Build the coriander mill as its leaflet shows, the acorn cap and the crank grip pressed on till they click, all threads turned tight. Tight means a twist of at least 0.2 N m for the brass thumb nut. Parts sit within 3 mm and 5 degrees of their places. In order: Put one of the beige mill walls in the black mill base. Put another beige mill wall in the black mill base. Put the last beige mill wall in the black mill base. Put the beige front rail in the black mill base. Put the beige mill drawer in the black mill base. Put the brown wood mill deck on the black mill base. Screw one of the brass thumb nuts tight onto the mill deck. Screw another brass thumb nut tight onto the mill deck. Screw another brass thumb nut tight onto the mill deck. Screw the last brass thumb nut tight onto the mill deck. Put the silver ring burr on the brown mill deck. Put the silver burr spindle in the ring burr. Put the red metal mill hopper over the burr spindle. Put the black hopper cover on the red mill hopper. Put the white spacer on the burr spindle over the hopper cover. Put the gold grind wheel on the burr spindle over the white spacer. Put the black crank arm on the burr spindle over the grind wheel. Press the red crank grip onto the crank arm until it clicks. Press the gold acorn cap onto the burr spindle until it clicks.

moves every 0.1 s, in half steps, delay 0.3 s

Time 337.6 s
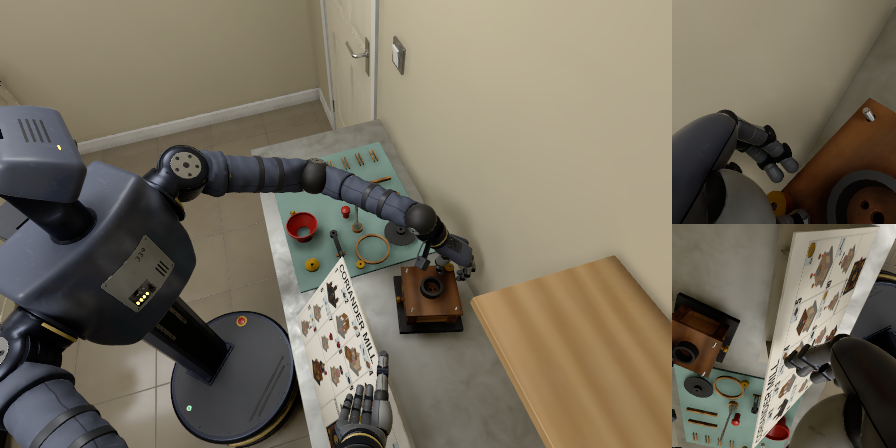C555 R510662287516524596491597477096t515488623i521606624m504606625r487607622l472604602e427649242 L564728368499600500403499523031t515476625i524431626m506430625r490460566l479461560e475686420

L464500472
L475500425501500498500
L503500431i500503499
L528500474i500503499
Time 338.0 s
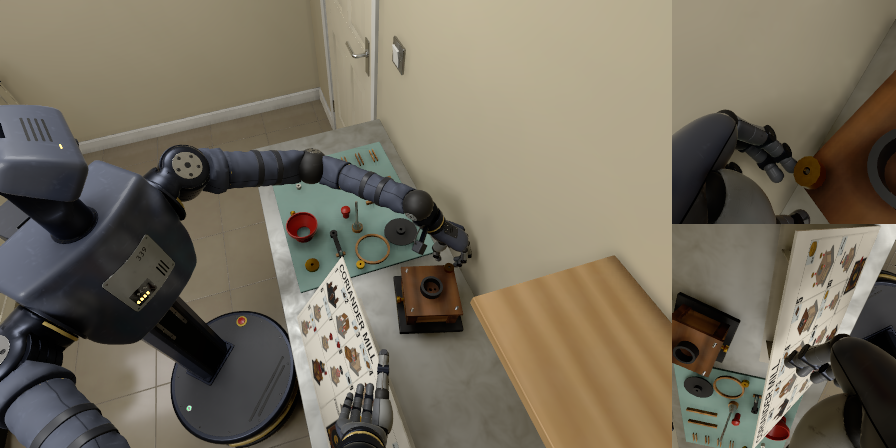C555 R510662287516524596491597477096t515488623i521606624m504606625r487607622l472604602e427650242 L562728377500600500403500523031t515476625i524430626m506430625r490460566l479461560e472684427

L535500530
L522498563
L493500565
L470500535
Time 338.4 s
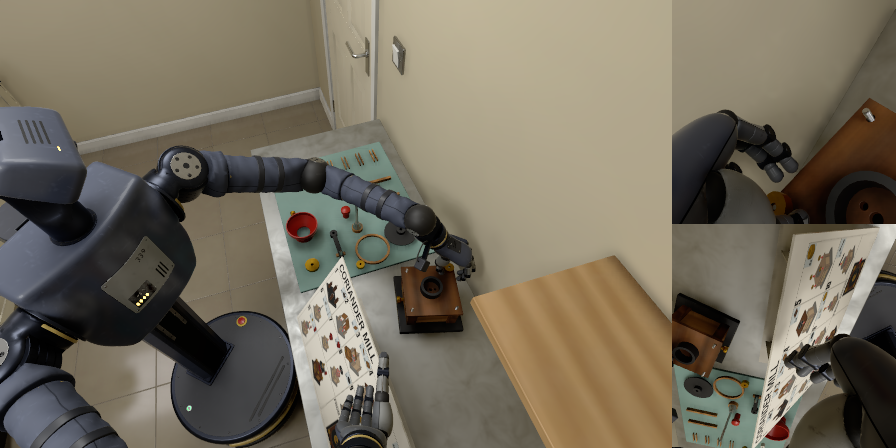C555 R510662286516524596491597477096t515488623i521606624m504606625r487607622l472604602e427650242 L564727367500600501403500523031t515476625i524431625m506430626r490460566l479461560e475685421

L465500470
L476498426500496500500
L498500450499478502500i500503500
L518500503499458502500
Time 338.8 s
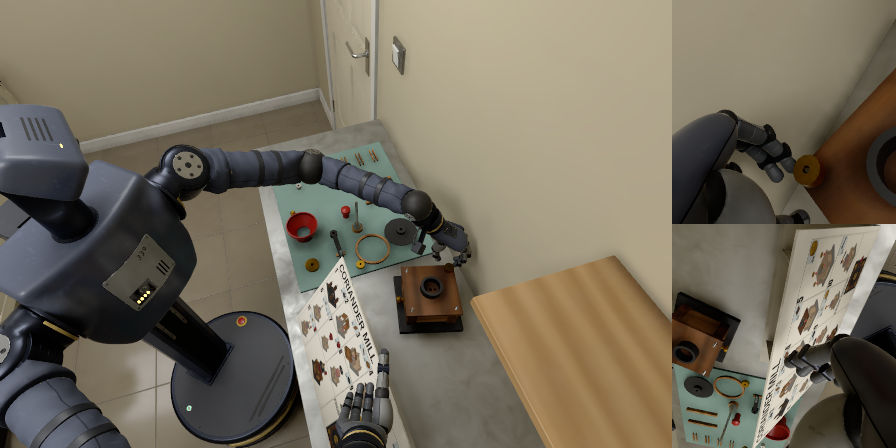C555 R510662287516524596491597477096t515488623i521606624m504606625r487607622l472604602e427650242 L562728377501600500403501523031t515476625i524430625m506430626r490460566l479461560e472685427

L516500522500446500500
L506500512500448500500e511500473
L500500503500468500500
hold
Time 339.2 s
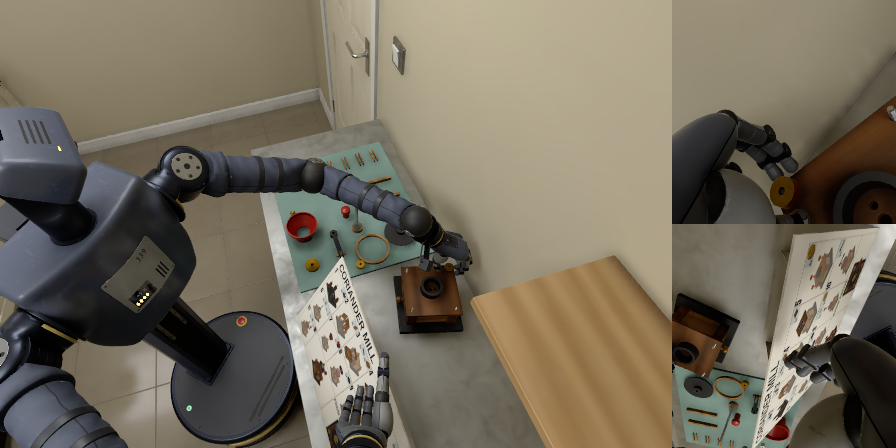C555 R510662286516524596491597477096t515488623i521606624m504606625r487607622l472604602e427650242 L563727371500600500400500501031t515476625i524430626m506430626r490460566l479461560e474687422

hold
hold
L500498497t500495500i500505500m500505500
L499498494503500500500i500506500
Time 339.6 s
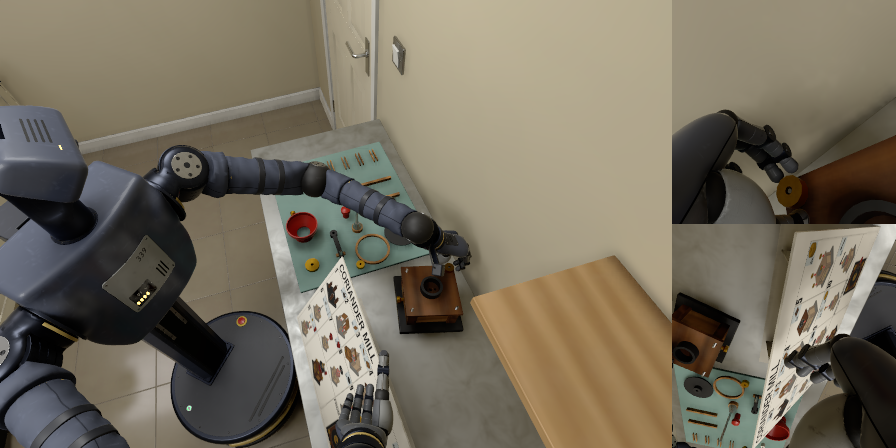C555 R510662287516524596491597477096t515488623i521606624m504606625r487607622l472604602e427650242 L563728372500600500402500481031t515476625i524430626m506430626r490460566l479461560e475687418

Lt500495500i500506500m500506500
L500500497t500495500i500506500m500506500
Lt501500500i500506500m500506500
Lt501498499i500502499m500501499
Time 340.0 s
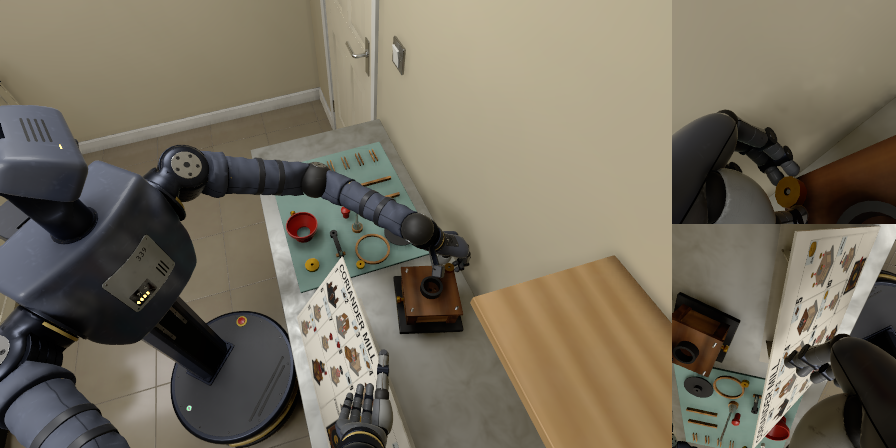C555 R510662287516524596491597477096t515488623i521606624m504606625r487607622l472604602e427650242 L563727371500600501402501481022t515472625i524435626m506434626r490460566l479461560e475687417

Lt502485495i499506497m500507496r500500498l500499499
Lt503472490i498512495m500512494r500500497l501500497
Lt503472490
Lt503475491r500500497l501499497
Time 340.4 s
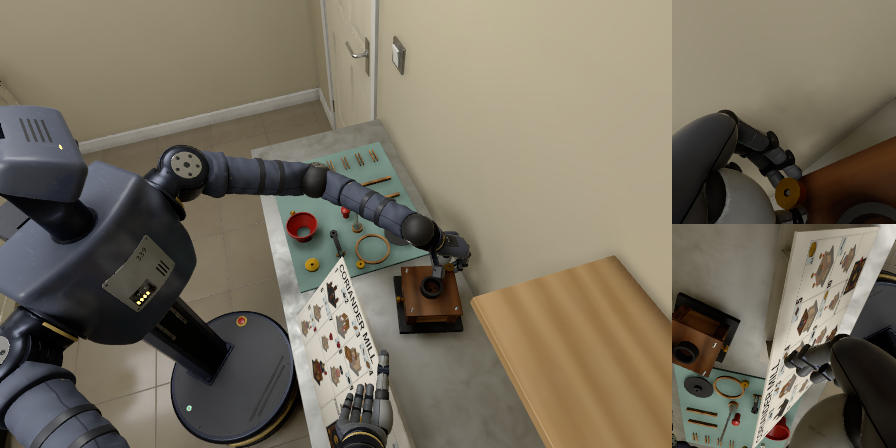C555 R510662287516524596491597477096t515488623i521606624m504606625r487607622l472604602e427650242 L563727371500600501402501481020t515472625i524438626m506437626r490460566l479461560e475687417

Lr500500497l501499497
Lm499512495
Lt503475490i497512496m499513494r500500497l500500498
L501498498500504500500t504471488i497513495m499514493l500500498
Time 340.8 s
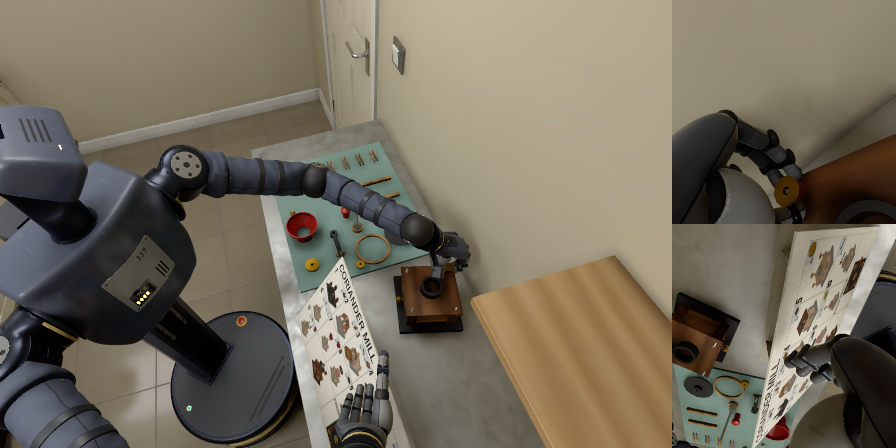C555 R510662287516524596491597477096t515488623i521606624m504606625r487607622l472604602e427650242 L563727371500600501402500481016t515469624i525439625m507437625r490460563l479461556e475687417

L501498498500516500500t504468486i496515494m499516492r499500497l500500498
L500498500500530500500t504467485i497516494l500499498
L501498498500536500500r500499498
L501498498500536500500t502470488i498515495m501514494r500499498l500499499
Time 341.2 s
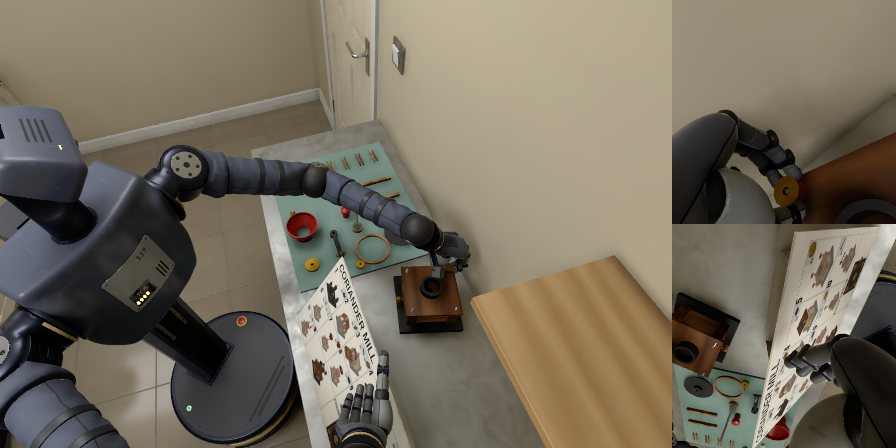C555 R510662287516524596491597477096t515488623i521606624m504606625r487607622l472604602e427650242 L563727371500600501401500484016t515469624i524439625m506438625r491460560l479460553e475687417

L501498498498536499500t501469486i497515494l500499499
L501498498498538499500t501468485i496516493m500515493r500499499
L501498498500538500500i496516494
L500498497500538500500t499467485r500499499
